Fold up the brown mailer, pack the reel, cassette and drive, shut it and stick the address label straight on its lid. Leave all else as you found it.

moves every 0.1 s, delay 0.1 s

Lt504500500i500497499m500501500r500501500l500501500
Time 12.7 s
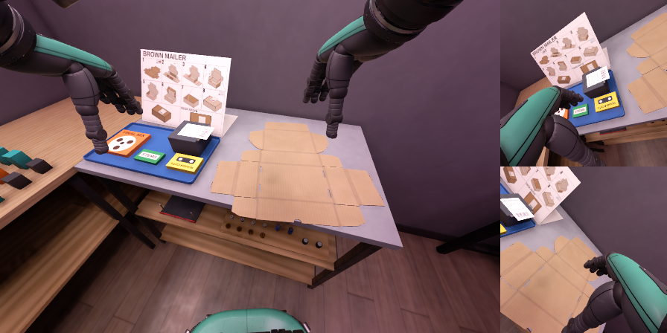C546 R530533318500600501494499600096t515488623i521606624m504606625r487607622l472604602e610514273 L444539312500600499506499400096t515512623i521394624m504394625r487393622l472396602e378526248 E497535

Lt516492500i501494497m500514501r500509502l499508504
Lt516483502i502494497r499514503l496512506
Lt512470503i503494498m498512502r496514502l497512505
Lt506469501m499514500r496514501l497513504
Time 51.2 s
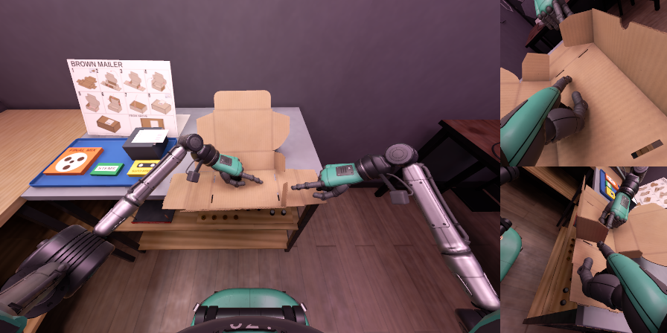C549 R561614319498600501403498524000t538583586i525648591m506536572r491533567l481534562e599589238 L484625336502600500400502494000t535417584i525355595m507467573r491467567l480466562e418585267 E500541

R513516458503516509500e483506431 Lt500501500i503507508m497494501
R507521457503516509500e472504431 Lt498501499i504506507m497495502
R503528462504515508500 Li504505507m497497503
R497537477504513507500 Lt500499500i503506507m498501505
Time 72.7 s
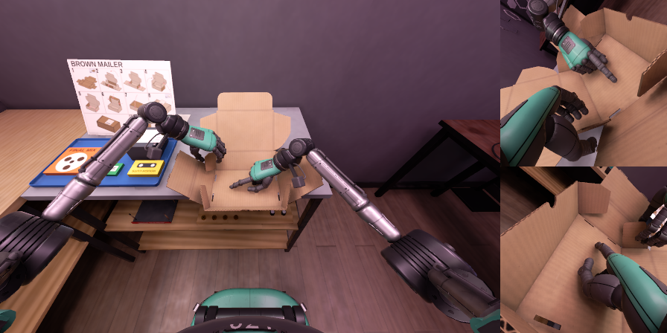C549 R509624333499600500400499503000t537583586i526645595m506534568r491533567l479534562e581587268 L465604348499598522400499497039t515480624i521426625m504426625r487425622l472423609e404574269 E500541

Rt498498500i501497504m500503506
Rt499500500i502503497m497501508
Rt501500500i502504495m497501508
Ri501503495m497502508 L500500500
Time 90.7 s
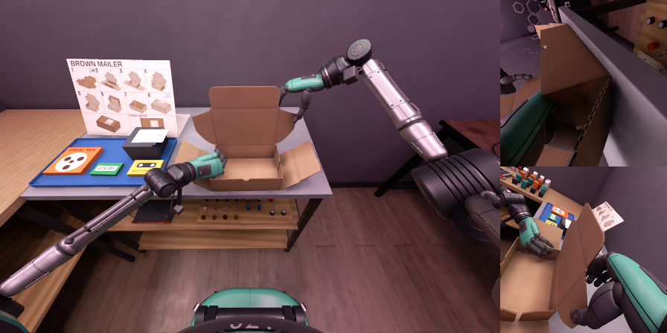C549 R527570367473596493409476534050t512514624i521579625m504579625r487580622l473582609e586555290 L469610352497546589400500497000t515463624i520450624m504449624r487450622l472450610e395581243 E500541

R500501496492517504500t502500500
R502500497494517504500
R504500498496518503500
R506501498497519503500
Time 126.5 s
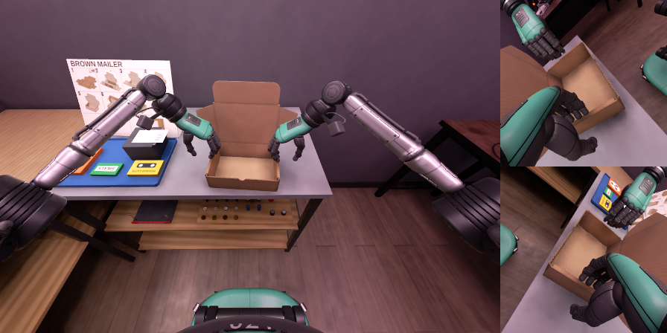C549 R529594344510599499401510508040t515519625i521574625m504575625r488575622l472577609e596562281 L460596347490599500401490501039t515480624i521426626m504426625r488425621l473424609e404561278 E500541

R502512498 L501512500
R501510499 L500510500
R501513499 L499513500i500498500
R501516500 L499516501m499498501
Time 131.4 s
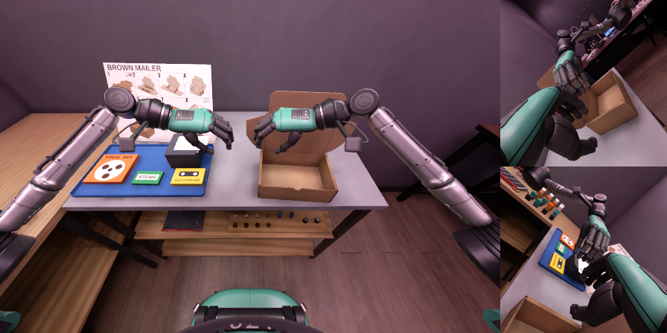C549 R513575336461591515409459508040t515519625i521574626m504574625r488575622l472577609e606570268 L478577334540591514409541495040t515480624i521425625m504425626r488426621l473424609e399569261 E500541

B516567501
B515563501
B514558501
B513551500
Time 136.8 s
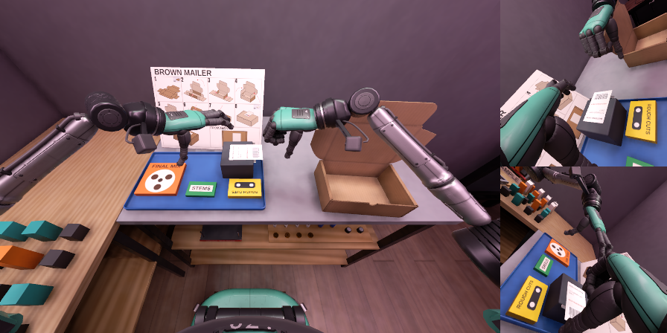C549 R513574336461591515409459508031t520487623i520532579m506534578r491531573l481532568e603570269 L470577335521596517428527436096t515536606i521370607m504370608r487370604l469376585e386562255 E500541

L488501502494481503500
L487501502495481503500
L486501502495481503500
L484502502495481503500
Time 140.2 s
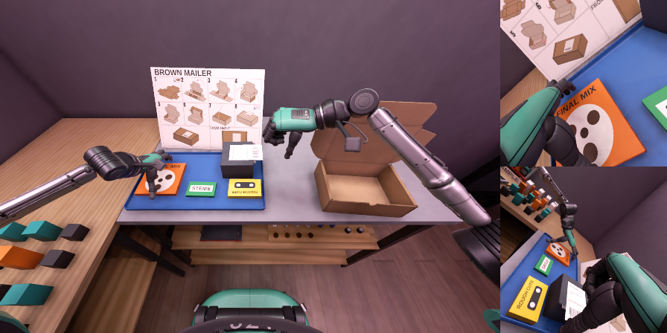C549 R513575336461591515409459508031t520487623i520532579m506534578r491531573l481532568e603570269 L422618337500600500502500400096t515536606i521370607m504370608r487370604l469376585e379558240 E500541

hold
hold
Lt500495505i500506505m500506505r500505505l502505506
L500500500t500489509i500512510m500511510r500511509l502510511
Lt500488509i500512510m500512510r500512510l502511511
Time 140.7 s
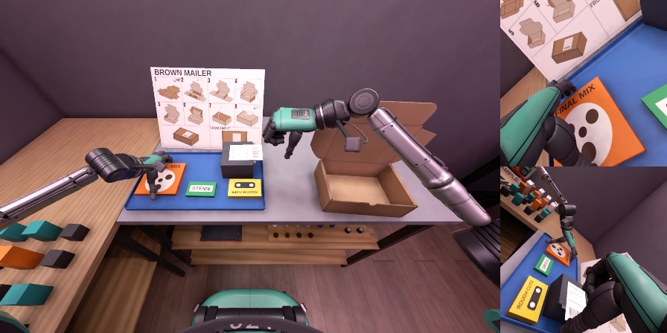C549 R513575336461591515409459508031t520487623i520532579m506534578r491531573l481532568e603570269 L422618337500600500502500400096t515534609i521373610m504373611r487372607l470379588e379558240 E500541

Lt500493506i500513509m500512509r500512509l501511509
Lt500498501i500505502m500501499r500501500l501502502
Lt500497500i500505501r500502501
Lt500495501r500502501
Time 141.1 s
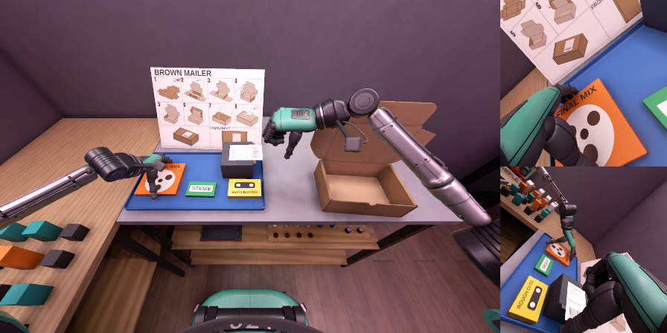C549 R513575336461591515409459508031t520487623i520532579m506534578r491531573l481532568e603570269 L422618337500600501502501400096t515531612i521380616m504380617r487380614l472389597e379558240 E500541

Lt500490505i500506503m500504502r500499500l500503502
Lt500490507r500501500
Lt499491505i500507504
Li500508504
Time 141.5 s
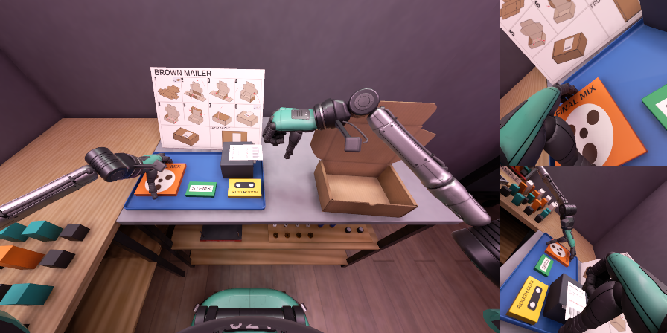C549 R513575336461591515409459508031t520487623i520532579m506534578r491531573l481532568e603570269 L422618337500600500502500400096t516528614i521379615m504380617r487379614l472391598e379558240 E500541

Lt499493503i500510505m500505502
hold
Lt498493504i500512506m501507503r501502501
L503502500t498492504
L508502500
L512502500t499490504i500513505m500508502r500503501
L514502500t500489505i500514506
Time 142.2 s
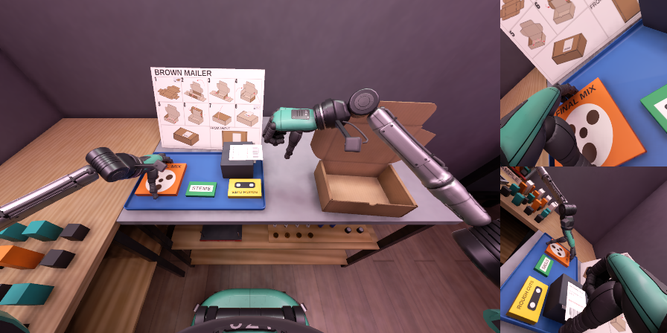C549 R513575336461591515409459508031t520487623i520532579m506534578r491531573l481532568e603570269 L424618337500600500502500400096t514527615i521379615m504379617r488379613l472391599e379559240 E500541

L511502500
Lt500487505i500515506m500509502
L502502499t500486506m500509503
hold
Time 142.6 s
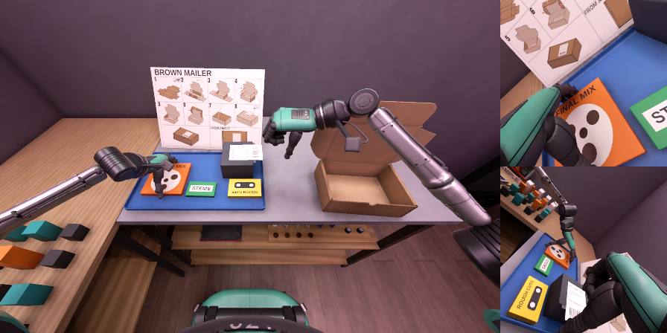C549 R513575336461591515409459508031t520487623i520532579m506534578r491531573l481532568e603570269 L427618337500600500502500400096t515527615i521379615m504380617r488379613l472391599e381561242 E500541

Lt500484507i500516507m500510503
Lt500492504i500508504m500505502r500501501
Lt500500499i500499500m500500499r500499500
Lt500501499i500499499m500499499r500499499l500499499
Lt500502499i500499499m500499499r500499498l500498498
Lt500503498i500499498m500499498r500498498l500497498
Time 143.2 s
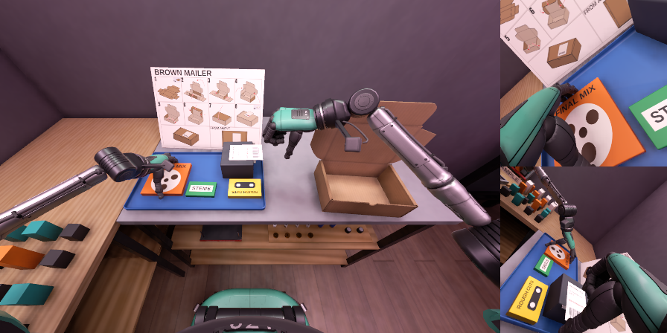C549 R513575336461591515409459508031t520487623i520532579m506534578r491531573l481532568e603570269 L428618337500600500502500400096t514528614i521377614m503378616r487377612l472390598e381561242 E500541

Lt500503498i500498498m500498498r500497498l500497498
Lt501507493i500493493m500492492r500493493l499491492
Lt501508491r500493493l497488487
Lt501505494i500496496r500495495
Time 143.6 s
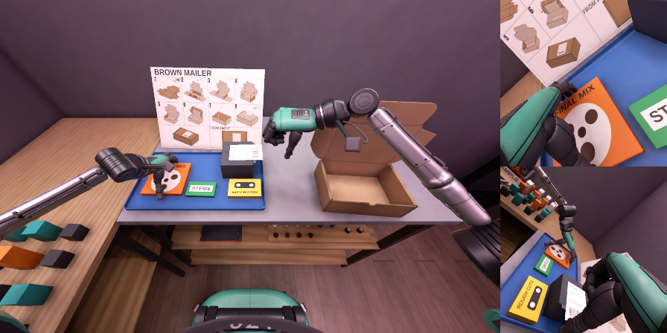C549 R513575336461591515409459508031t520487623i520532579m506534578r491531573l481532568e603570269 L428618337500600500502500400096t515534609i521372609m503372611r487372607l472383592e381561241 E500541

Lt500501498m501499499l498494494
Ll500499499
Lt500499501
Ll500499500
hold
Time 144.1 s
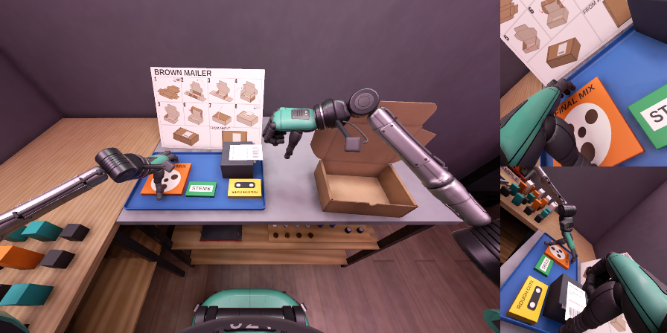C549 R513575336461591515409459508031t520487623i520532579m506534578r491531573l481532568e603570269 L428618337500600500502500400096t515537606i521370607m504370608r487369604l469376584e381561241 E500541

L500490500
L500472500
L500458500
L500453499
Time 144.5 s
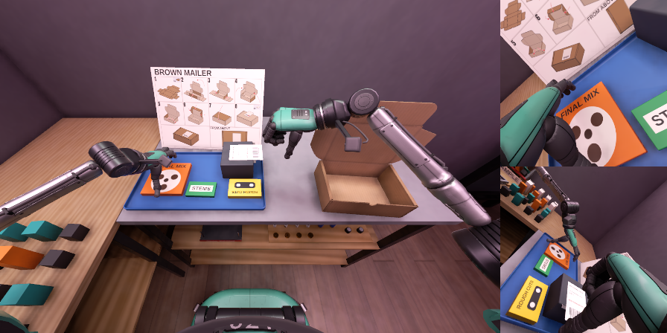C549 R513575336461591515409459508031t520487623i520532579m506534578r491531573l481532568e603570269 L428609337500600500502500400096t515536606i521370607m504370608r487369604l470376585e379558242 E500541

L500463499
L501481500
hold
L500500500
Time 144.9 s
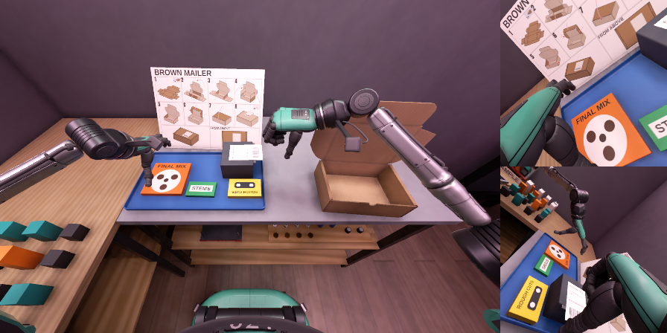C549 R513575336461591515409459508031t520487623i520532579m506534578r491531573l481532568e603570269 L428599337500600500502500400096t515536606i521370607m504370608r487369604l470376585e378555243 E500541

hold
Lt505495508i502504505m500504506r498504505l496506506
Lt506485513m499506506r499508506l498508509
Lt506480513i502512507m499510505r498512507l499507507
Lt501482509i502512507m498509505r497513506l499510508
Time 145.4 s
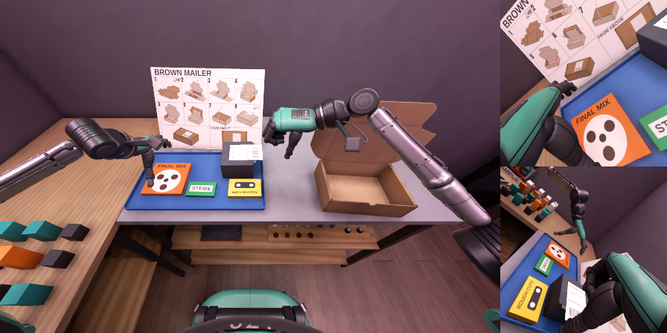C549 R513575336461591515409459508031t520487623i520532579m506534578r491531573l481532568e603570269 L428599337500600500502500400096t519531614i523372610m504373613r486373608l467382592e378555243 E500541

Lt499489505i504513506m498513504r494513505l496511508
Li504513505m500513503r496513505l496511507
Li503513505m501513503r499513504l496512506
Li501513504m501513502r501513503l497512506
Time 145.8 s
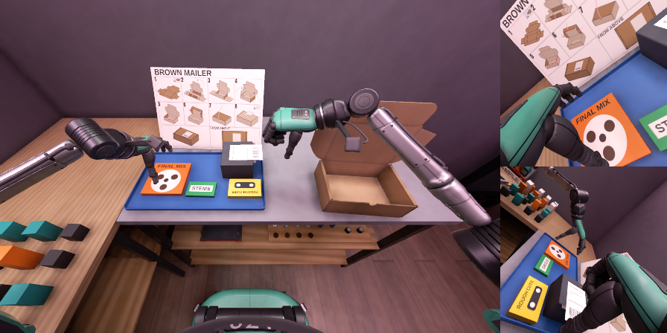C549 R513575336461591515409459508031t520487623i520532579m506534578r491531573l481532568e603570269 L428599337500600500502500400096t520513623i527391619m503390618r481392616l464396602e378555243 E500541

Li500513503m501513501r501513502l498513505
Li499513502m501513500r501513501l499512504
Li498513501m500513499r502513501l501512503
Li498513500m500512499r502513500l503511502
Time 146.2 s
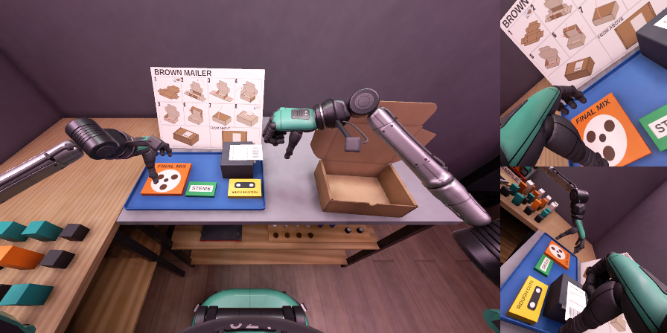C549 R513575336461591515409459508031t520487623i520532579m506534578r491531573l481532568e603570269 L428599337500600500502500400092t520512623i527406623m504405619r482407619l461410608e378555243 E500541

Li498513500m500512498r502513499l504511502
Li496505502m500506503r504505503l508508500
Li497506502m499506503r501506502l504511500
Li499513498m500509500r501512497l503511500
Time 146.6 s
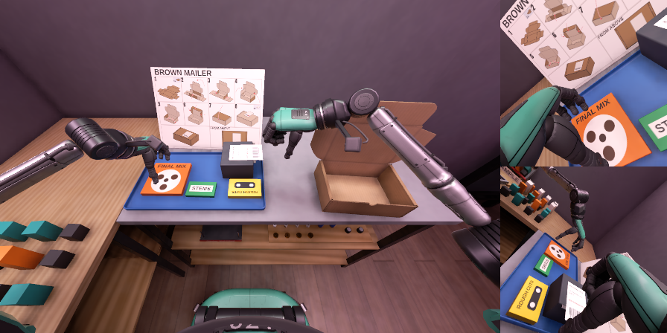C549 R513575336461591515409459508031t520487623i520532579m506534578r491531573l481532568e603570269 L428599337500600500502500400078t520512623i524420624m504419619r485421619l466424610e378555243 E500541

Li501513498m501512496r500513497l502511499
Li500513497m501512496r501512497l504511498
Li499512496m501511495r501511496l505510498
Li499512495m500511494r502511495l504510497
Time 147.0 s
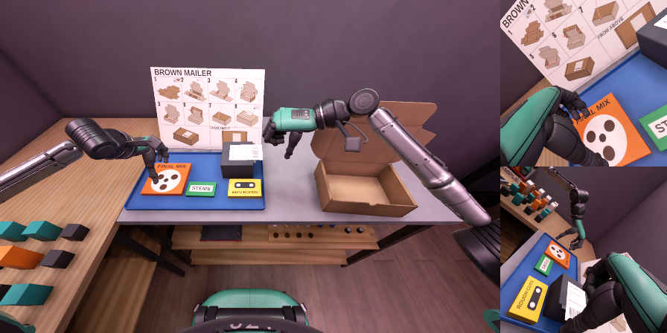C549 R513575336461591515409459508031t520487623i520532579m506534578r491531573l481532568e603570269 L428599337500600500502500400065t520513623i523434623m504431617r486434617l471438609e378555243 E500541

Li499512495m500510494r502511495l504510496
Li499511494m500510493r501510494l504510496
Li498511494m501509493r501510493l504509495
Li498510493m501509493r501509493l504509495
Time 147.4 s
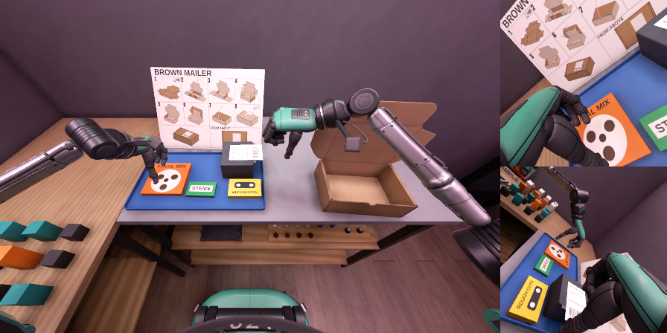C549 R513575336461591515409459508031t520487623i520532579m506534578r491531573l481532568e603570269 L428599337500600500502500400050t520513623i522450616m504445610r488449611l476451605e378555243 E500541

Li499510492m500508492r501509493l504509494
Li499509492m500507492r501508492l504508494
R493500501 L500498501501504499500i498508492m500507492r501508492l503506494
R479500502 L499495504503511498500i499506492m500506491r501507491l503504495
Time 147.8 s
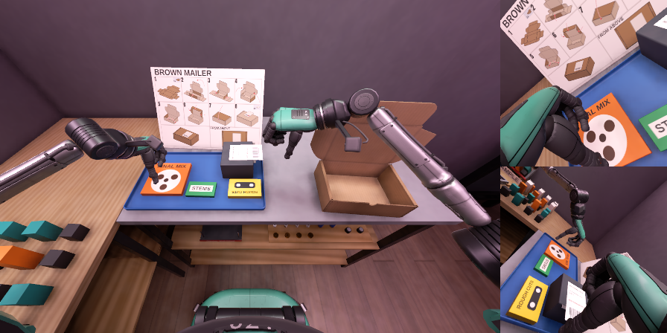C549 R513575336461591515409459508031t520487623i520532579m506534578r491531573l481532568e603570269 L428599337500600500502500400038t520512623i520463606m505455600r490460601l480462598e378555243 E500541

R467499502 L498492505505516498500i500504494m501506491r501507491l503503496
R463499502 L498492505505518498500i500502495m501505491r501506491l503502496
R465499503 L499491505505519497500i500501496m500504491r501505491l502501497
R467500503 L499491504505519497500i500501496m500504491r501504492l502500497
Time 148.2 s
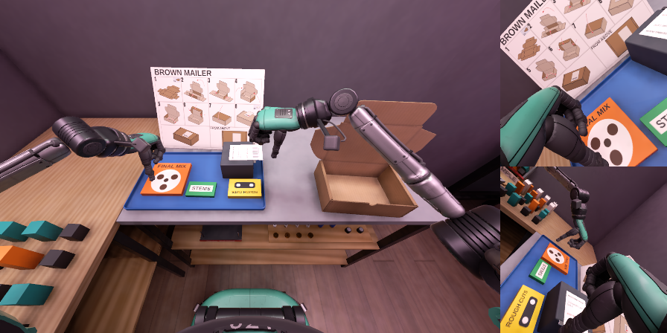C549 R500575337461591515409460508031t520487623i520532579m506534578r491531573l481532568e594571276 L428596339504600506479506402031t520513623i519469597m506464587r491469590l481468591e376550239 E500541

R467500502 L499492503506518497500i500501496m500502493r500502493l502500497
R467500502 L498493502506518497500i500500496r500501495l502500497
R467500502 L498492502505519497500i500500496r500500495l502500497
R468500502 L497492502505519497500i500500496r500500496l502500497
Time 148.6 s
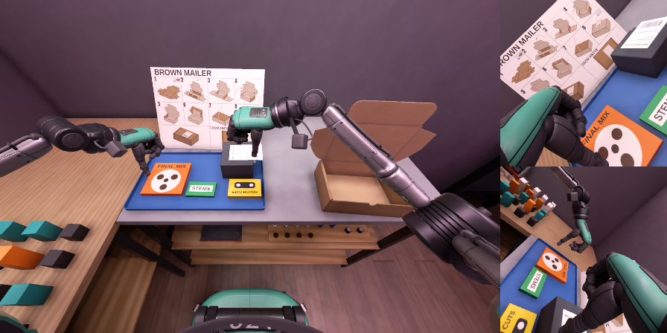C549 R487575337461591515409460508031t520487623i520532579m506534578r491531573l481532568e587572280 L427593340509599511458514410029t520512623i519470592m506466579r491471583l481469587e375547238 E500541

R468500502 L498493501505518497500i500500496r500499496l502500497
R469500503 L498494500505518497500i500500496r500499496l502500497
R468501502 L497494499505519497500i500500496r500499496l502499497
R468501502 L496494499506519497500i500499496r499499496l502499497
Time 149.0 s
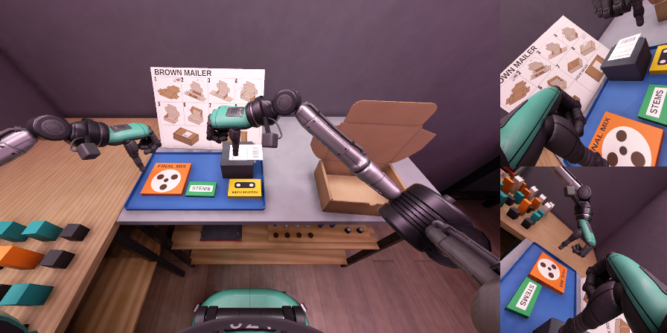C549 R474575338461591515409460508031t520487623i520532579m506534578r491531573l481532568e577572285 L426590341516597515437522425029t520512623i519470587m506466578r492470578l481470583e375548238 E500541

R468501502 L496494499506519497500i500499497r499499497l502499497
R468502502 L495494499505519497500i500499497l502500496e505511509
R468502502 L495494498505519498500i500499496l502500496e506511511
R467502503 L494494498505518498500l502500496
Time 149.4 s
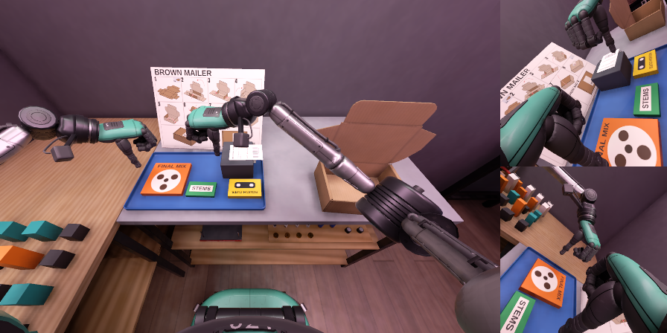C549 R459576339461591515409460508031t520487623i520532579m506534578r491531573l481532568e564570289 L425587341526595517419531450030t520512623i519469582m506466578r491469573l481470578e378553242 E500541

R467503503 L494496498505518497500i501499497l502499496
R467504502 L492496498505518497500
R466505502 L492496498505518498500l501499496
R465508502e473491504 L491496498505518498500l501499496
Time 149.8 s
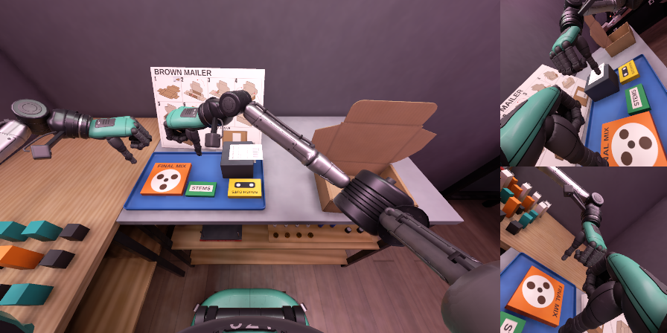C549 R445578340461591515409460508031t520487623i520532579m506534578r491531573l481532568e552568290 L422586340534593517411537474030t520512623i520467578m506466578r491469573l481469575e381558248 E500541

R470518502e481490504 L492504498504516498500
R479533501e490494502 L494518499503511498500r500500501l502499496
R490545501e496503498 L497534499501506499500l502499496
R497551500e499508495 L499546500
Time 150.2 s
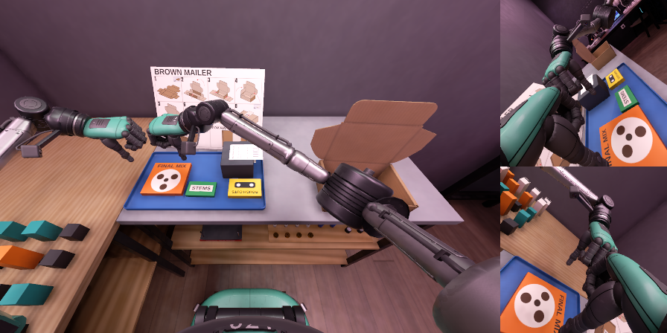C549 R435585341461591515409460508031t520487623i520532579m506534578r491531573l481532568e547565291 L420588339540591515409541493030t520512623i520467578m506466578r491469572l480468571e384561252 E500541

R500542500e501507496 L500540500
R500521500e501502499 L500522500
L500506500501500501500
hold
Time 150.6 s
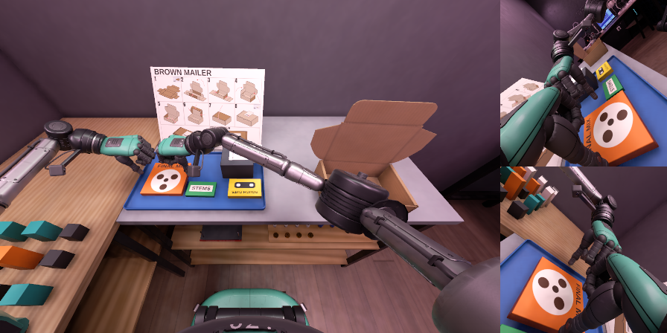C549 R434601341461591515409459508031t520487623i520532579m506534578r491531573l481532568e546567290 L419603339540590514409541495030t520512623i520467578m506466578r491469573l481468569e387565253 E500541

hold
hold
R502509501500501500500 L502508499
R503517501 L504517498499500500500
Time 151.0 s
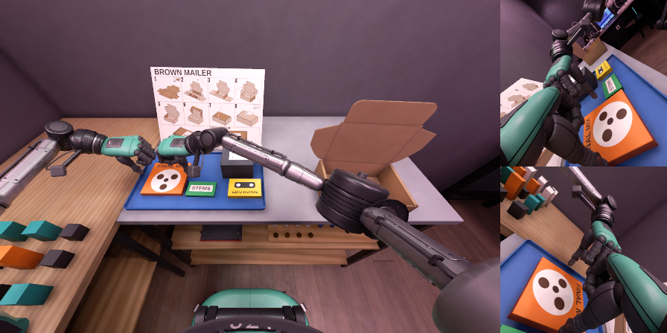C549 R434601341461591515409459508031t520487623i520532579m506534578r491531573l481532568e546568290 L419603339540591515409541496030t520512623i520467578m506466578r491469573l481468569e387566253 E500541

R503520500 L504520498
R500515499e499502499 L502515499
R496508500e497496502 L503509500
R493502500e494493503 L505503500
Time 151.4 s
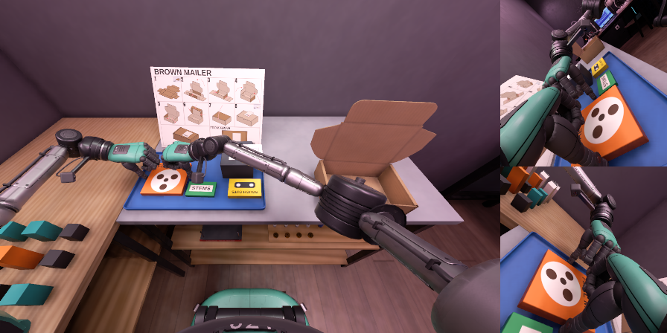C549 R434608341461591516409459509031t520487623i520532579m506534578r491531573l481532568e546569289 L421610338540591514409541495030t520512623i520467578m506466578r491469573l481468569e389568253 E500541

R491499500e493493502 L507500500
R493500500e493494502 L507500500t501499500
R495500500t500502501 L505500500t504497501
Rt501505502 Lt504491503
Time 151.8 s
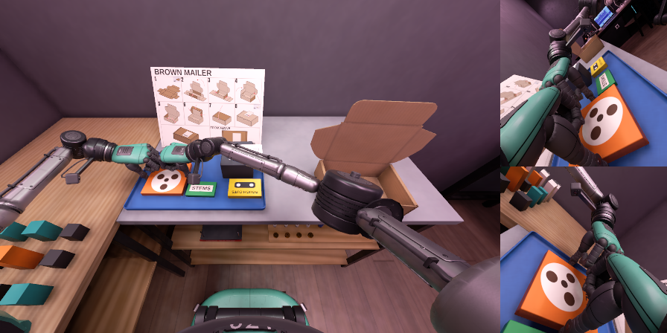C549 R432609342461591516409460509033t519485622i520532579m506533578r491531573l481532568e544567290 L422610339539591514409540495033t520516622i520467578m506467577r491469573l481468569e389568253 E500541

Rt501508502 Lt505483504
Rt502511503 Lt505484504
Rt503515504 Lt504485504
Rt504517505
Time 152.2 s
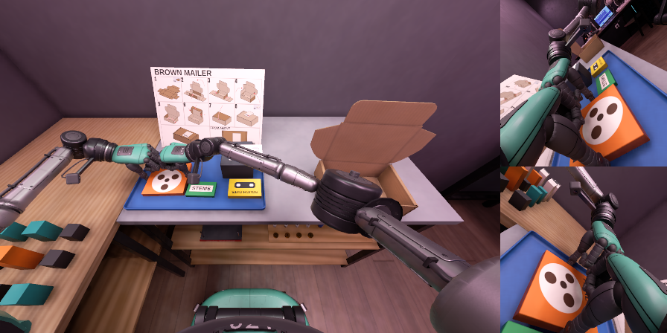C549 R432609342461591516409460509034t519484621i520532579m506533577r491531573l481532568e543567290 L422610339539591514409540495030t523513623i520467578m506467577r491469573l481468569e389568253 E500541

R497497498t502517505 L504498500
R496487497t501516504e503491505 L504489500
R496476497e505484509 L504477500
R496467498e505484509 L504467500
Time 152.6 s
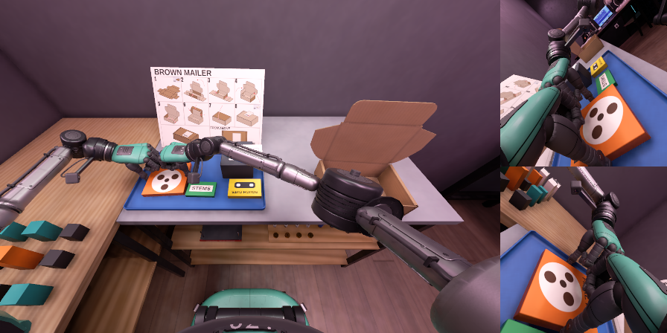C549 R432608342462591516409460509032t518486622i520532579m506534578r491531573l481532568e544565291 L422609338539591513408540495031t525513623i520467578m506467578r491469573l481468569e389568253 E500541

R497463497 L504463499
R497459497t501515504 L504459499
R499457497t500515504 L507458499e493486500
R514468495t499515504 L521469497
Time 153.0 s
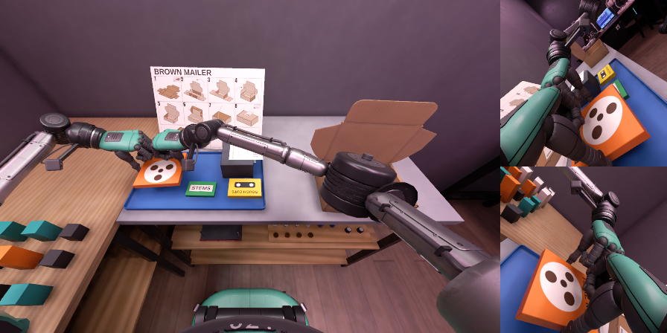C549 R432594342462591516409460509031t517486622i520532579m506534578r491531573l481532568e547559295 L422595338539591514408540495031t525514623i520467578m506467578r491469573l481468569e386564252 E500541

R531481492 L538483494
R544492490t501515504 L551493491
R549496489e550502495 L556496491
R549498488t502515504 L556498490
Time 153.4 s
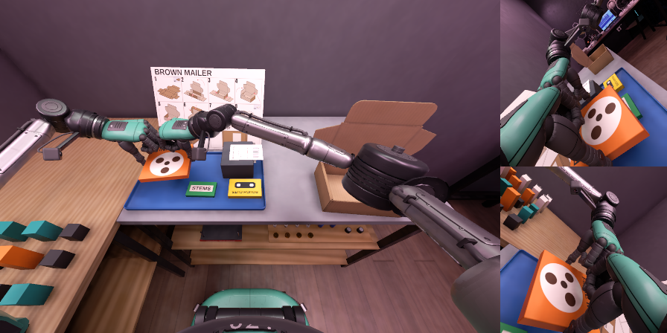C549 R444585340462591516409460509031t513487622i520532579m506534578r491531573l481532568e560557296 L434587337539591514408540495031t525513623i520467578m506467578r491469573l481468569e385562251 E500541

R549498488 L556498490
R549499488 L556499490
R549499488 L556498490e509508509
R549499489 L556498490
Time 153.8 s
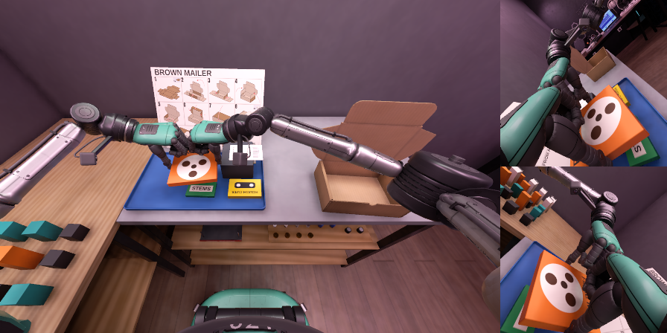C549 R465585337461591517409460509031t511487622i520532579m506534578r491531573l481532568e581558291 L455587333539591514408540495031t526514623i520467578m506467578r491469573l481468569e387566252 E500541

R550499489t502515504 L556498490
R550499489e540495474 L557498490
R550499488 L557498490
R549499488 L556498490
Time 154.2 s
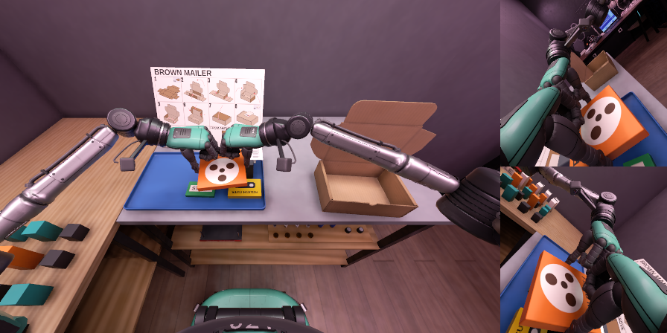C549 R489585333461591517409460509030t510488622i520532579m506534578r491531573l481532568e602556278 L479587330539591513408540495031t526514623i520467578m506467578r491469573l481468569e394570259 E500541

R545499489 L552499491
R528499492 L535498494
R509499496 L516498497
hold
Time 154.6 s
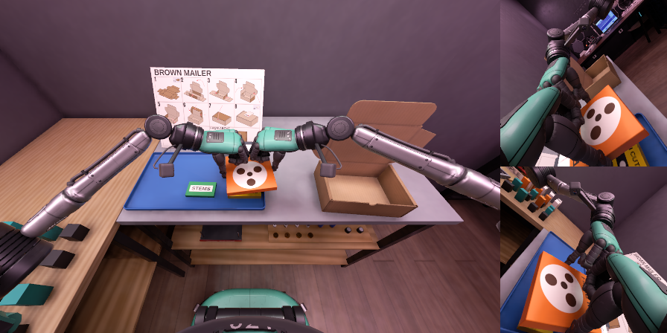C549 R505585330461591516409460509030t510488622i520532579m506534578r491531573l481532568e610555270 L495587327539591514408540495031t526514623i520467578m506467578r491469573l481468569e399573263 E500541

hold
hold
hold
B499498500
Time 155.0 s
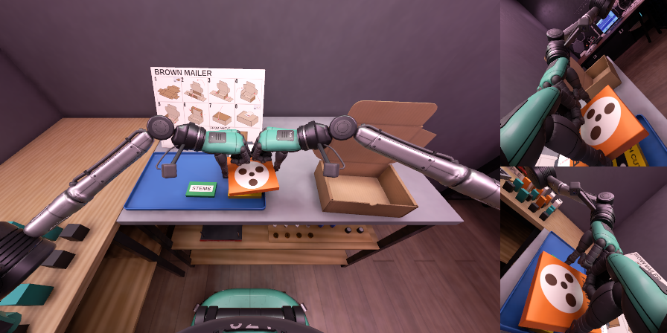C549 R505585330462591516409460509030t510488622i520532579m506534578r491531573l481532568e611555270 L496587327539591514409540495031t526514622i520467578m506467578r491469573l481468569e399573263 E500541

B498492499
R497499497 B496484498
B494476496
B491469495
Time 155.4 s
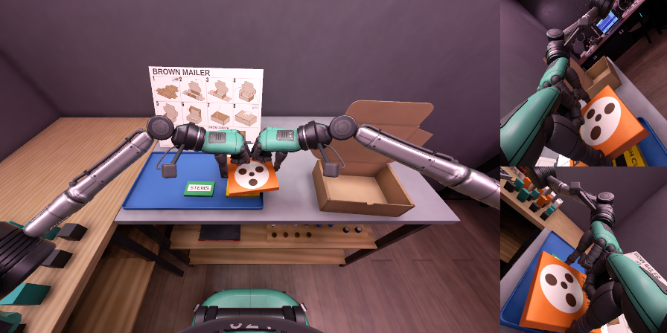C549 R506585330462591516409460509030t510488622i520532579m506534578r491531573l481532568e612555270 L496587327540591514409541495031t526514622i520467578m506467578r491469573l481468569e401573263 E500541

B489462494
B488456494
B487451493
B486447492
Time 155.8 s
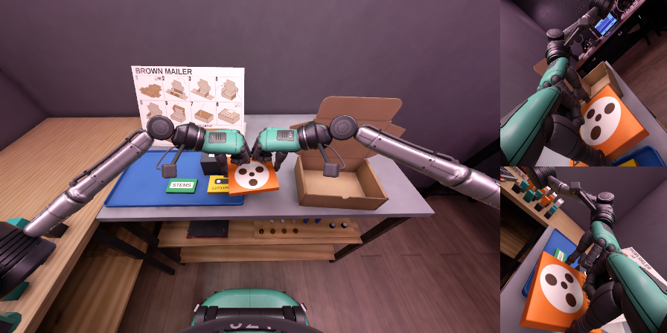C549 R505585330462591516409460509030t510488622i520532579m506534578r491531573l481532568e614555269 L496587327539591514409540495031t526514622i520467578m506467578r491469573l481468569e403573263 E500541

B485445491
B485444491
B485444492
B485445492
